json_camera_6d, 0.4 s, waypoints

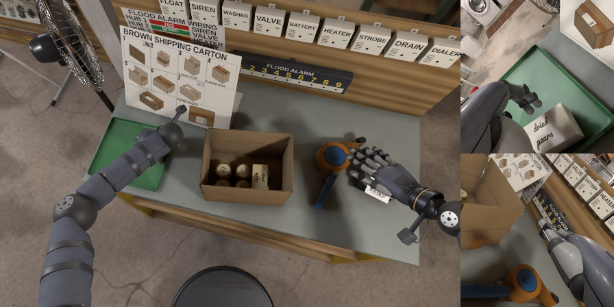R 369 86 784, -11 19 98, -52 -85 10, 27, tips 55 104 74, 26 141 100, 4 151 106, -17 144 98, -40 123 85. L -260 -28 1033, 0 38 92, 93 35 -15, 68, tips 16 -4 125, 24 -88 126, 6 -86 125, -10 -40 66, -22 -40 59. Base. Camera 992, -1 -37 -93
{"right": {"position": [0.369, 0.086, 0.784], "rotation": [-0.849, 0.492, -0.193, -0.517, -0.850, 0.103], "gripper": 0.027, "thumb": [0.055, 0.104, 0.074], "index": [0.026, 0.141, 0.100], "middle": [0.004, 0.151, 0.106], "ring": [-0.017, 0.144, 0.098], "little": [-0.040, 0.123, 0.085]}, "left": {"position": [-0.260, -0.028, 1.033], "rotation": [0.379, -0.856, 0.351, 0.925, 0.349, -0.148], "gripper": 0.068, "thumb": [0.016, -0.004, 0.125], "index": [0.024, -0.088, 0.126], "middle": [0.006, -0.086, 0.125], "ring": [-0.010, -0.040, 0.066], "little": [-0.022, -0.040, 0.059]}, "base": [0.000, 0.000, 0.000]}

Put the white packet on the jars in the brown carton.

{"right": {"position": [0.368, 0.086, 0.783], "rotation": [-0.849, 0.493, -0.193, -0.517, -0.850, 0.103], "gripper": 0.027, "thumb": [0.055, 0.103, 0.075], "index": [0.027, 0.144, 0.096], "middle": [0.004, 0.154, 0.101], "ring": [-0.017, 0.144, 0.098], "little": [-0.040, 0.123, 0.085]}, "left": {"position": [-0.260, -0.022, 1.047], "rotation": [0.380, -0.857, 0.349, 0.925, 0.350, -0.148], "gripper": 0.057, "thumb": [0.015, -0.009, 0.125], "index": [0.024, -0.082, 0.126], "middle": [0.006, -0.078, 0.125], "ring": [-0.010, -0.040, 0.066], "little": [-0.022, -0.040, 0.059]}, "base": [0.000, 0.000, 0.000]}
